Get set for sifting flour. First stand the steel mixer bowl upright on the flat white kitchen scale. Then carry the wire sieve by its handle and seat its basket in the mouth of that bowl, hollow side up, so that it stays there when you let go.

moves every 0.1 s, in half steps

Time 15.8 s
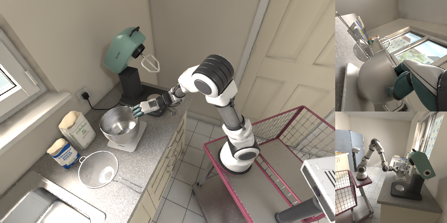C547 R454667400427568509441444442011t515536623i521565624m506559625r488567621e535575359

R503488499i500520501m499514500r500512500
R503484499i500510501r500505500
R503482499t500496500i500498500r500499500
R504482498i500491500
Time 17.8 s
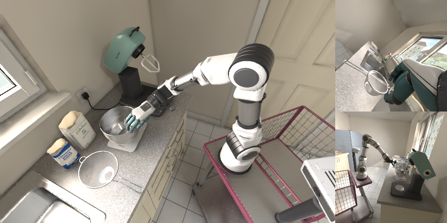C547 R458651364450584478449451429036t515522624i521572625m505573625r488573621e559566354

R500532393491478483500
R497540394493480484500
R495544398494484487500e454516464
R495548398493484489500
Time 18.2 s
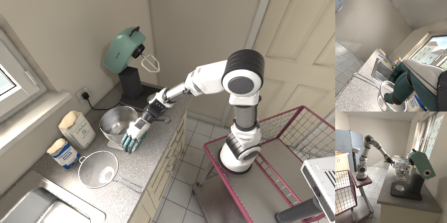C547 R457659345462587468453452425036t515522624i521572625m505573625r488573621e552568349

R496548396493484489500
R496546400493484489500
R495544405494486490500
R496542412496486491500
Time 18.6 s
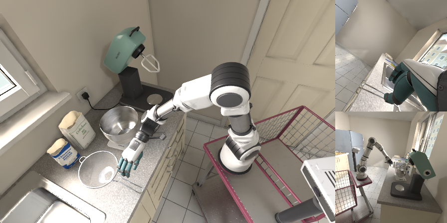C547 R456670321475588460458453422036t515522624i521572625m505573625r488573621e542572341

R497532429496488491500
R500522449497492494500
R502510473
hold
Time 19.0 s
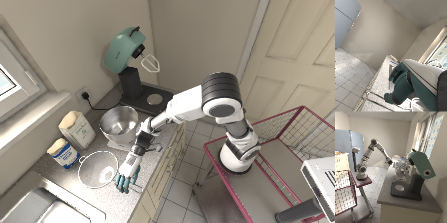C547 R455676310481588457461453421036t515522624i521572625m505573625r488573621e536576336

R503496499
hold
Ri500501500
Rt515505501i501511501m499505501r500501501
Rt540526493i502533496m499522503r499513502
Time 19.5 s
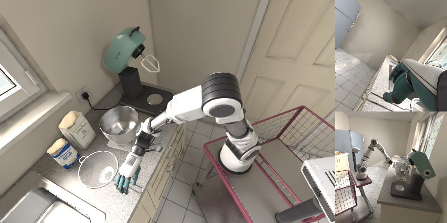C547 R455676310481588457461453421039t522523625i521579626m504575626r488574622e536576336

Rt552546477i504553486m499556495r497538498
Rt538562461i505556474m500570480r496556487
Rt503563454i504535480m501555475r496556476
Ri502515487
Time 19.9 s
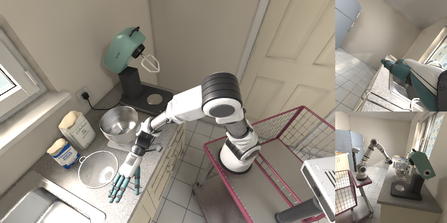C547 R455676310481588457461453421034t569593580i526637603m504648608r483636607e536576336

Rt488517488i501506494m501506494r499511491
Rt495503499i500495503m500496503r500499500
Rt502497503i498473512m500478514r501487509
Rt502497503i497451509m500454514r502467513
